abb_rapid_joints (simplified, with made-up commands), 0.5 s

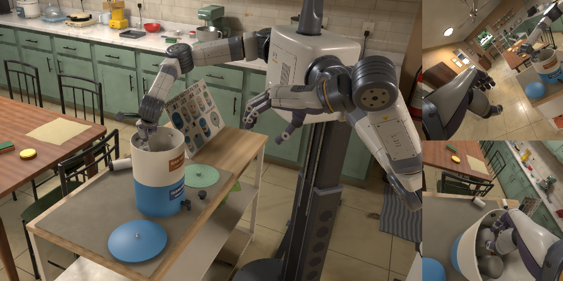R joints 78 22 -97 82 62 -110 149, 566 -168 1088, 0 0 -100, 3 -100 0, 12, tips 14 28 124, 15 66 125, 6 44 67, -10 41 60, -21 41 54. L joints -2 69 52 108 115 -89 -24, 392 429 1433, 30 -28 -91, -66 63 -41, 50, tips 15 -14 125, 21 -79 125, 4 -79 125, -13 -80 121, -27 -82 110. Torso joints 923. Base. Camera 718 1021 1776, -29 -82 -49, -95 31 3
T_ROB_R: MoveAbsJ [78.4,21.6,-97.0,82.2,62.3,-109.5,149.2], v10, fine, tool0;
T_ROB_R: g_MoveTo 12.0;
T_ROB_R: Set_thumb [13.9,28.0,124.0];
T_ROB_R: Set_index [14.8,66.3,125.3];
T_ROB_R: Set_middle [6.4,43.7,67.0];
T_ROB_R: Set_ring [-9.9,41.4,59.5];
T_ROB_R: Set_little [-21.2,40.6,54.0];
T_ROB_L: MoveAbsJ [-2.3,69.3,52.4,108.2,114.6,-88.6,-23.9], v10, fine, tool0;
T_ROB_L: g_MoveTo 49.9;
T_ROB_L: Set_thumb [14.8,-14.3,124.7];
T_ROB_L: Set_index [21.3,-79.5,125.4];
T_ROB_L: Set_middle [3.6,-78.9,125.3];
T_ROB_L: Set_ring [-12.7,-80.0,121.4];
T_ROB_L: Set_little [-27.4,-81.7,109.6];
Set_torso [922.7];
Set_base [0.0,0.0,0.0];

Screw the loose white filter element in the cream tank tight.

T_ROB_R: MoveAbsJ [82.1,15.5,-103.4,67.2,81.2,-109.3,168.0], v150, fine, tool0;
T_ROB_R: g_MoveTo 0.0;
T_ROB_R: Set_thumb [17.0,34.2,122.9];
T_ROB_R: Set_index [15.3,60.7,124.2];
T_ROB_R: Set_middle [6.4,43.7,66.0];
T_ROB_R: Set_ring [-9.9,41.4,59.1];
T_ROB_R: Set_little [-20.8,40.7,54.0];
T_ROB_L: MoveAbsJ [-2.3,69.6,52.0,108.0,114.7,-88.3,-24.0], v10, fine, tool0;
T_ROB_L: g_MoveTo 49.8;
T_ROB_L: Set_thumb [14.7,-14.4,124.7];
T_ROB_L: Set_index [21.3,-79.4,125.4];
T_ROB_L: Set_middle [3.7,-78.6,125.3];
T_ROB_L: Set_ring [-12.6,-80.0,121.6];
T_ROB_L: Set_little [-27.5,-81.8,109.5];
Set_base [-0.2,-0.1,0.0];
